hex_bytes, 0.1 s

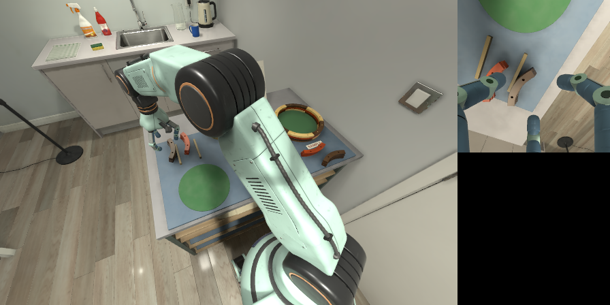R -260 495 436, 0 100 -1, -95 0 -31, 69, tips 0 -46 147, 35 20 147, -35 20 147. Base. Head -22 53. Camera 696, 0 80 60, 100 0 0

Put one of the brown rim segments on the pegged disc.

70E80B8DE800800800A528007E67F37827BA7DA87E7BA7DA800800800800800
